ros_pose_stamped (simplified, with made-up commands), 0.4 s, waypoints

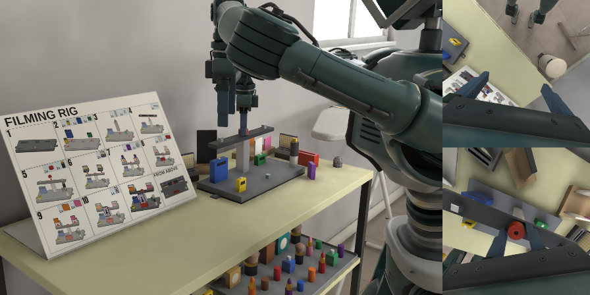R 424 -503 164, -1 0 -100, 7 -100 0, 40. L 416 -12 324, 0 0 -100, 0 100 0, 110. Base. Camera 296 927 534, 13 -95 -29, -99 -14 1
right_pose: {position: {x: 0.4238, y: -0.5026, z: 0.1645}, orientation: {x: -0.999, y: -0.037, z: 0.002, w: 0.001}}
right_gripper: {position: 0.0401}
left_pose: {position: {x: 0.4164, y: -0.0118, z: 0.3236}, orientation: {x: 0.000, y: 1.000, z: 0.000, w: 0.000}}
left_gripper: {position: 0.1100}
base: {forward: 0.0000, left: 0.0000, turn_left: 0.000}

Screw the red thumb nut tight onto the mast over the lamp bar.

right_pose: {position: {x: 0.4238, y: -0.5025, z: 0.1640}, orientation: {x: -0.888, y: -0.460, z: 0.002, w: 0.000}}
left_pose: {position: {x: 0.4164, y: -0.0119, z: 0.3235}, orientation: {x: 0.000, y: 1.000, z: 0.000, w: 0.000}}
base: {forward: -0.0001, left: 0.0001, turn_left: 0.000}
